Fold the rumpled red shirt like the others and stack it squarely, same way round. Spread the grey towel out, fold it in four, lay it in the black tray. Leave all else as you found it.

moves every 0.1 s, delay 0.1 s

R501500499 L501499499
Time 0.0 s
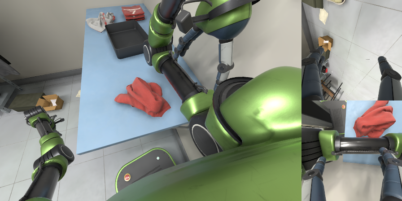C557 R532550304500600500452500588126t500426646i512574647m488574647e510571354 L327700320464588532539545420126t500575645i512426647m488426647e403634258 E471557

R501499499 L501498499
R501496499e500499500 L501496499e499495501
R501492499e500495500 L500492500e499491501
R501488499e500490500 L500487500e499486501
R501484499e500487500 L500483500e499482501
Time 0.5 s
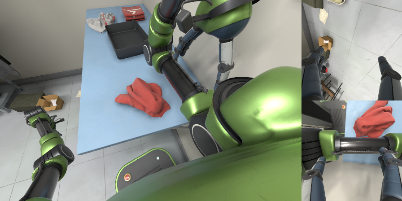C557 R532549304500600500452500588126t500426646i512574647m488574647e510570354 L327700320464588532539545420126t500575645i512426647m488426647e403634258 E471557

R501480499e500483500 L501479499e499478501
R501476499e499478500 L501475499e499474501
R501472499e499474500 L501471499e499472501
R501468499e499471500 L500467500e499471501
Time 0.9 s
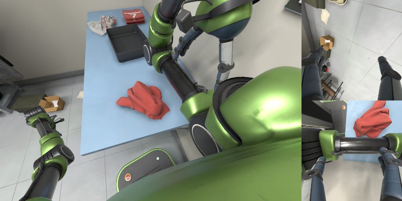C557 R532549304500600500452500588126t500426646i512574647m488574647e510570354 L327700320464588532540545420126t500575645i512426647m488426647e403634257 E471557

R501466499e499468500 L500465500e499472501
R501468499e499470500 L500467500e499472501
R501471499e500473500 L501470499e499472501
R501473499e500475500 L501473499e499471501
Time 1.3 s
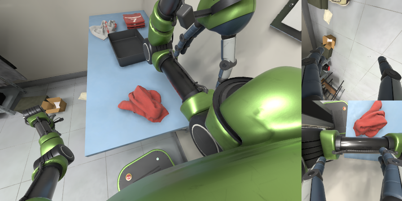C557 R532548304500600500452500588126t500425646i512574647m488574647e510570354 L327698320464588532539545420126t500575645i512426647m488426647e403635257 E471557

R500473499e500476500 L501473499e499471501
R500473499e499475500 L501472499e499471501
R500472499e499474500 L501471500e499471501
R501472499e500475500 L501472499e499471501
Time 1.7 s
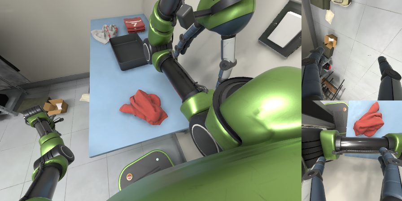C557 R532548304500600500451500587126t500425646i512574647m488574647e510569354 L327699320464588532539545420126t500575645i512426647m488426647e403634257 E471557

R501472499e500474500 L501471500e499471501
R501472499e500474500 L500472499e499471501
R501473499e500475500 L500472499e499471501
R501473499e500476500 L500472499e499471501
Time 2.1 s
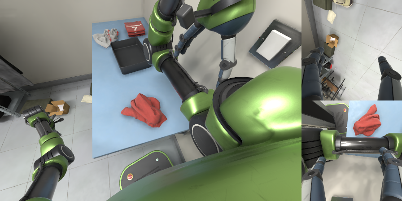C557 R532548304500600500451500587126t500425646i512574647m488574647e510569354 L327699320464588532539545420126t500575645i512426647m488426647e403634257 E471557

R501473499e500476500 L501472499e499471501
R501472499e500474500 L501471500e499471501
R501472499e500474500 L501471500e499471501
R501472499e499474500 L501471500e499471502
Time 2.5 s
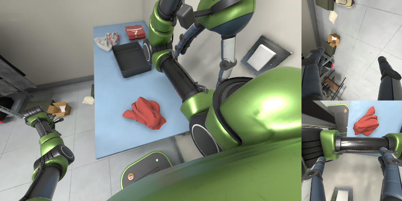C557 R532548304500600500451500587126t500425646i512574647m488574647e510569354 L327699320464588532539545420126t500575645i512426647m488426647e403634257 E471557

R501472499e499475500 L501472499e499471501
R501473499e499475500 L501472499e499470501
R501471499e499474500 L501471499e499470501
R501472499e499474500 L500471499e499470501
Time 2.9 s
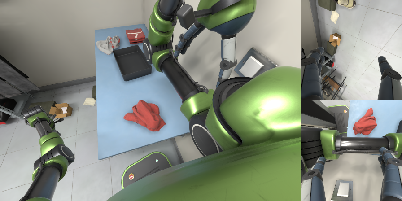C557 R532548304500600500451500587126t500425646i512574647m488574647e510570354 L327699320464588532539545420126t500575645i512426647m488426647e403636257 E471557

R501472499e499474500 L500471499e499471502
R500473499e499476500 L500472499e499471502
R500472499e499474500 L501471500e499471502
R500472499e499475500 L501472500e499471502
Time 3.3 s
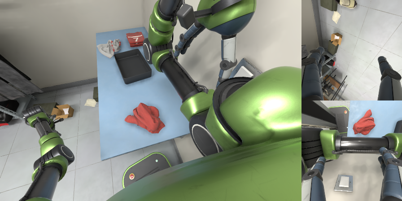C557 R532548304500600500451500587126t500425645i512574647m488574647e510569354 L327699320464588532539545420126t500575645i512426647m488426647e403634257 E471557

R501473498e500476500 L501473500e499471502
R501473498e500475500 L501472499e499471501
R501472498e500475500 L501471499e499471501
R501472499e500475500 L501471499e499471501
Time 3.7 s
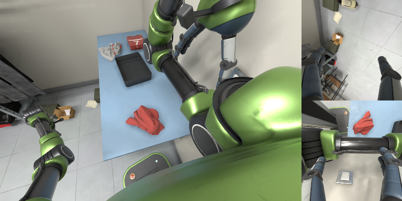C557 R532548304500600500451500587126t500425646i512574647m488574647e510569354 L327699320464588532539545420126t500575645i512426647m488426647e403634257 E471557

R501473499e500475500 L501472499e499471501
R501473499e500476500 L501473499e499471502
R501473499e500475500 L501472499e499471502
R501473499e500475500 L501472499e499471502
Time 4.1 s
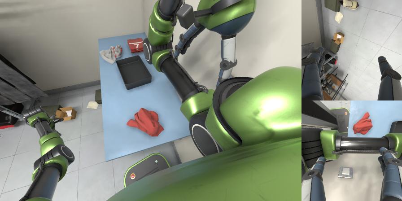C557 R532548304500600500451500587126t500425646i512574647m488574647e510569354 L327699320464588532539545420126t500575645i512426647m488426647e403634257 E471557

R501473499e500476500 L501472499e499471502
R501473499e500476500 L501472499e499470502
R501472499e500475500 L501471499e498470502
R501473498e499475500 L501471499e498470502
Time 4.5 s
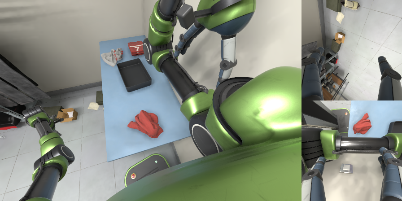C557 R532548304500600500451500587126t500425645i512574647m488574647e510569354 L328699320464588531539545420126t500575645i512426647m488426647e403635257 E471557

R501474498e499477500 L500473499e498470502
R501478498e499480499 L500477499e498470502
R501482499e500484499 L500481499e498473502
R501487499 L501485500e498479502
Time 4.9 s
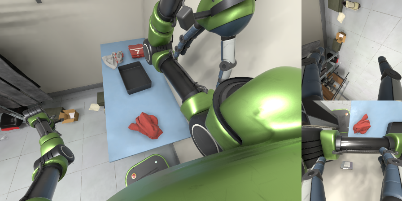C557 R532549304500600500451500587126t500425646i512574647m488574647e510570354 L327700320464588531540545420126t500575645i512426647m488426647e403634257 E471557

R501491499 L501489500e499487502
hold
hold
hold
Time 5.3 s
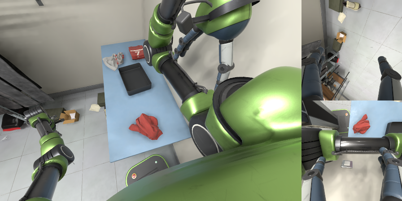C557 R532550304500600500451500587126t500425646i512574647m488574647e510571354 L327700320464588532539545420126t500575645i512426647m488426647e403634257 E471557

hold
R501496498 L501496499
R501491499e500494500 L501491499e499490502
R501500499500500500500e499503500 L501499499e499498502
hold
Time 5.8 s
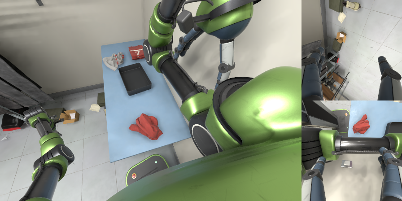C557 R532549304500600500451500587126t500425646i512574647m488574647e510570354 L328700320464588531540545420126t500575645i512426647m488426647e403634257 E471557

hold
hold
hold
hold
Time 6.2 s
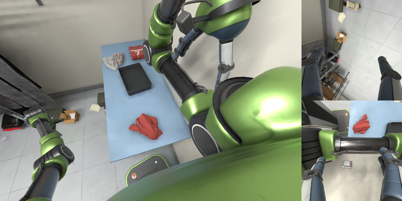C557 R532550304500600500451500587126t500425646i512574647m488574647e510571353 L327700320464588531540545420126t500575645i512426647m488426647e403634257 E471557

B500500494
B500500480
B500500461
B500500446
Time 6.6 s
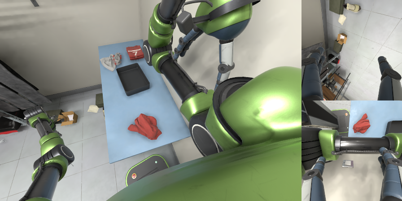C557 R532550304500600500451500587126t500425646i512574647m488574647e510571354 L328701320464588532540545420126t500575645i512426647m488426647e404634258 E471557

B500500440
B500500443
B500500454
R500499497 B500500472
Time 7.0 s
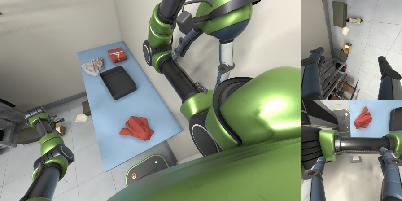C557 R532550304500600500451500587126t500425646i512574647m488574647e509571353 L327700320464588531539545420126t500575645i512426647m488426647e403634257 E471557

hold
hold
hold
hold
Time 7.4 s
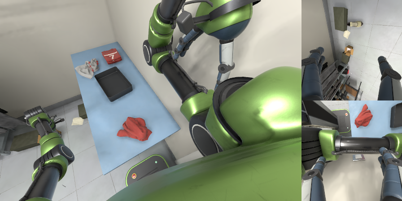C557 R532550304500600500451500587126t500425646i512574647m488574647e510571354 L328700320464588531540545420126t500575645i512426647m488426647e403634257 E471557

hold
hold
R502500499500500500500 E501493
E504473
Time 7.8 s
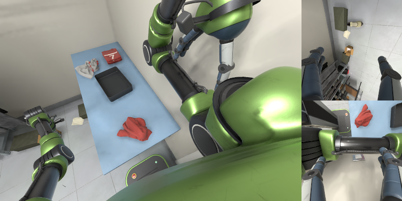C557 R532550304500600500451500587126t500425646i512574647m488574647e510571353 L327700320464588531539545420126t500575645i512426647m488426647e403634257 E471557

E508441
E512407
E515377
E518357
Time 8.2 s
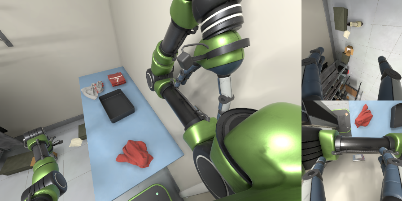C539 R535556299500600500454500589126t500425646i512574647m488574647e515577350 L331707324465588533536545418126t500575645i512426647m488426647e404641258 E474539

E519348
E519352
E517369
E514396
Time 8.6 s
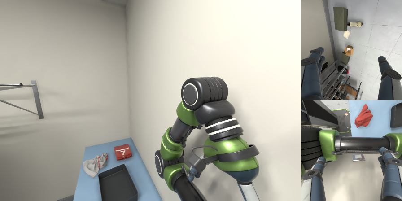C504 R541571297500600500461500592126t500425646i512574647m488574647e524592349 L339721337468588535530545416126t500575645i512426647m488426647e407655266 E478504

E509432
hold
hold
hold
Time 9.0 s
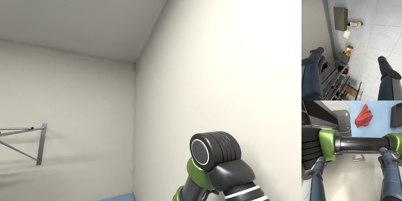C491 R543576298500600500464500593126t500425646i512574647m488574647e528597351 L342726344469588536527545415126t500575645i512426647m488426647e408660271 E480490

hold
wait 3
E502510
E505532
E510564
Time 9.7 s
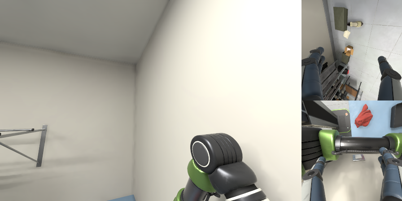C493 R543575298500600500465500594126t500425646i512574647m488574647e528596350 L343726345469588537527545415126t500575645i512426647m488426647e409660271 E480492

E516598
E521627
E525647
E526656
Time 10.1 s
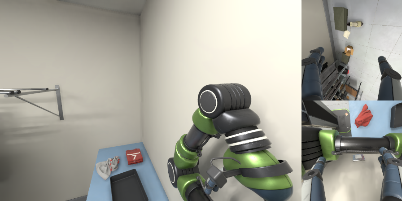C514 R548567292500600500470500596126t500425646i512574647m488574647e536588345 L351717352472588538522545413126t500575645i512426647m488426647e411651274 E484514

E526653
E523639
E519615
E513582
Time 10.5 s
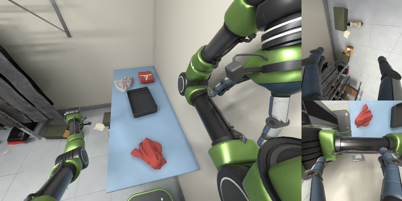C553 R555551289500600500482500598126t500425646i512574647m488574647e549572344 L366702371476588541511545411126t500575645i512426647m488426647e417636287 E490553

hold
hold
hold
hold
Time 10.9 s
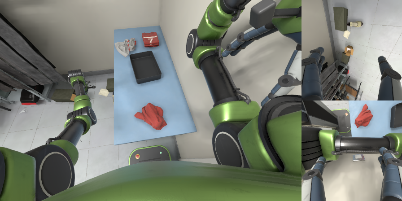C563 R556548290500600500484500599126t500425646i512574647m488574647e552569345 L370699377477588542509545411126t500575645i512426647m488426647e419633292 E492562

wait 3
R500495504t500506500i500494500m500494500 L501495499t500493500i500507500m500507500
R500491510t500512500i500488500m500488500 L501491499t500488500i500512500m500512500
R498486519500501501500t500511500i500489500m500489500 L501485499501499500500t500489500i500511500m500511500
R495486524498502503500t500511499i500490499m500490499 L502482499502498500500t500489500i500511500m500511500
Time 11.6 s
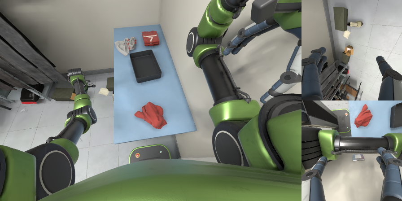C563 R556546292500600500485500599113t500434646i512564647m488564647e552568345 L370697377477588542509545411113t500566646i512436647m488436647e419633291 E492562

R487490522495504507500t500511499i500490499m500489499 L506482501504494501500t500489500i500511500m500511500
R479497516491507511500t500511500i500489500m500489500 L513484504507491502500t500489500i500511500m500511500
R470504508489509514500t500512500i500488500m500488500 L521487509509488502500t500489500i500511500m500511500
R463509502488510516500t500513500i500487500m500487500 L527488511510486502500t500489500i500511500m500511500
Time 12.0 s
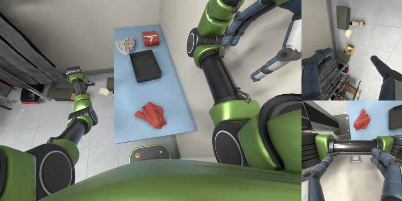C563 R551544299493600493489506599087t500447645i512552647m488551647e553572344 L372692378473585545514549414087t500553646i512449647m488449647e422636289 E492562

R460511500488510516500t500512500i500488500m500488500 L530489512511486502500t500489500i500511500m500511500
R460512501488511517500t500512500i500488500m500488500 L530488511511485501500t500489500i500511500m500511500
R461514504488512516500t500512500i500488500m500488500 L530486508511485500500t500489500i500512500m500512500
R463517507488514516500t500501500i500499500m500499500 L530483506511485499500t500488500i500512500m500512500
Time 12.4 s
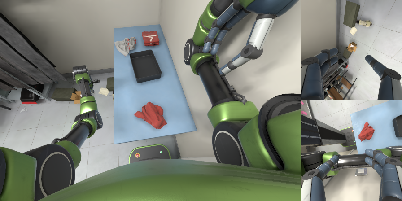C563 R538547299474595482499518598057t500463646i512537647m488537647e552583343 L381688382464579549526559424060t500539646i512462647m488462647e428639287 E492562

R464519509489514516500t500509498i500493499m500493499 L531482503511485499500t500492498i500506499m500506499
R465521511489515515500t500504500i500496500m500496500 L532482502511485499500t500497500i500503500m500503500
R466522513490516515500t500505500i500495500m500495500 L532482500510484498500t500492498i500506499m500506499
R467524516491517514500t500504500i500496500m500496500 L532483499510484496500t500483495i500513497m500513497
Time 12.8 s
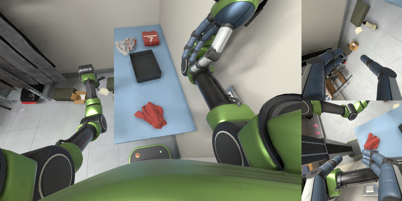C563 R526553303456586475510532594043t500470645i512530646m488530646e552598338 L391683384456573552539568437043t500530645i512470647m488470647e433642283 E492562

R468526519491518513500t500516495i500488497m500488497 L533484496510484495500t500496499i500503499m500503499
R469527521492519512500t500504500i500497500m500497500 L534485494510484495500t500506502i500497501m500497501
R472529523492519511500t500495502i500502501m500502501 L536488492510484494500t500510503i500494502m500494502
R475532525493520510500 L536491490510483493500
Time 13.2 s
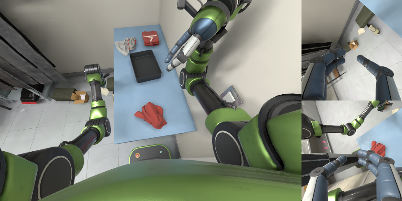C563 R515561309440577477523544587028t500478644i512524645m488523645e553614330 L401677383450570551552571453034t500525645i512474646m488474646e438645279 E492562

R478536527493521508500 L537495488510483492500
R480539528494522507500t500498500m500502500 L538497486509483491500
R482543528494522506500 L540499484509483490500
R484546529495522505500 L540499481508483490500
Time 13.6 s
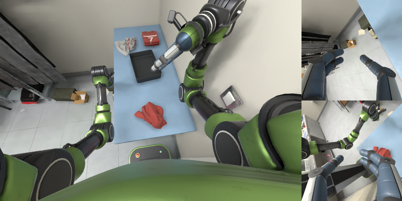C563 R507573319429569487537553576039t500471646i512527647m488528647e554629318 L413676380447569549566570472039t500529645i512473647m488473647e442649274 E492562

R487549531495522502500 L541499480508483489500
R490552532496523499500 L542499477507483487500
R495554532497523497500 L542499476506483486500
R498556530497523496500 L543499474506483486500
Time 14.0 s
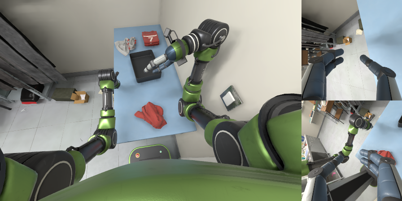C563 R502589329426567500553558562040t500471646i512527647m488528647e554641303 L426676373447572544578562492039t500529645i512473647m488473647e446652267 E492562

R503558526497522495500 L542500473505484485500
R507560521497521493500 L542499471504485485500
R510561517498519491500 L541499471503486484500
R513561514498518490500 L541499470502486484500
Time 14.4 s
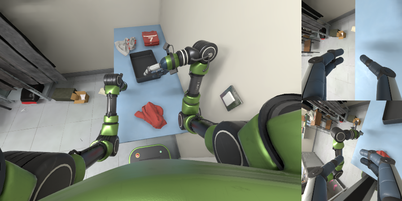C563 R503608339432571515569557545040t500471646i512528647m488528647e555650287 L440676365451578539587549510039t500529645i512473647m488473647e448654259 E492562

R515561511498517489500 L539499470501486484500
R517562508498516488500 L539499469501487484500
R520561503498515487500 L538499468500488484500
R522561498498513486500 L537499468499488484500
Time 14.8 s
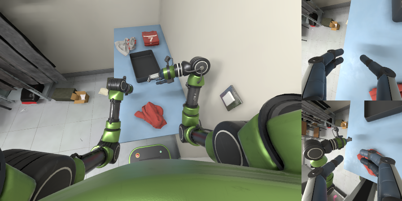C563 R508628343444579525582549529040t500471646i512528647m488528647e555655272 L453676355460585534591533525039t500529645i512473647m488473647e449656252 E492562

R525559493498512485500 L536499468498489484500
R526558490497512484500 L536499467498489484500
R528557487497510483500 L536499466498489484500
R529556484497509483500 L536500465497490484500
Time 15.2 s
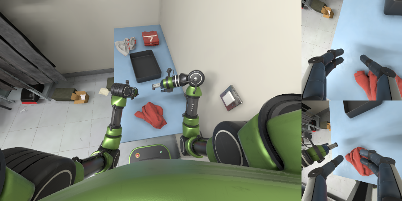C563 R517648342462588529592535516040t500471646i512528647m488528647e555657258 L466676345472592528592517536039t500529645i512473647m488473647e448657245 E492562

R530554480497507482500 L535499465496490483500
R531551476497506482500 L534499465495491483500
R528544475497505484500 L529499468495492485500
R525536476497505486500 L525499472496494487500
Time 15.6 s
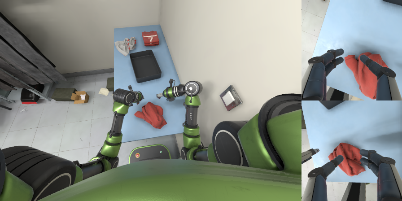C563 R527666336482594528598517507040t500471646i512528647m488528647e556657244 L477676334487597521589502546039t500529645i512473647m488473647e447657238 E492562

R520527481498504489500 L519499478497495490500
R515520485498503491500 L514500483498496493500
R510512490 L508500490
L504500495499499498500
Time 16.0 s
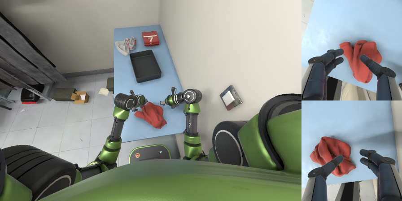C563 R533674331493596526600506503040t500471646i512528647m488528647e556656238 L483676328496598518586495551039t500529645i512473647m488473647e446657234 E492562

hold
hold
hold
hold
